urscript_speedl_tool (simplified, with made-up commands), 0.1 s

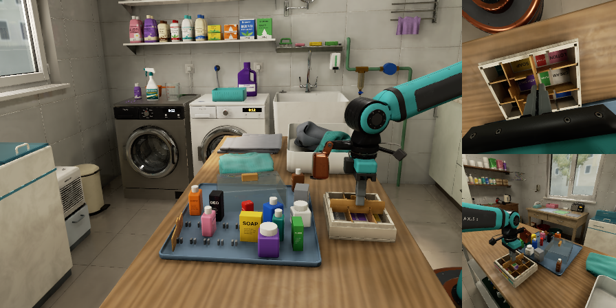R 326 403 881, 0 100 0, -17 0 -99, 2. Base. Camera 1293, -1 29 96, 100 3 0

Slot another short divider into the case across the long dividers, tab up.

speedl(in_tool([0.001, 0.000, 0.029, 0.00, 0.00, 0.00]), a=5)
rq_move(255)
set_base([0.000, 0.000, 0.00])
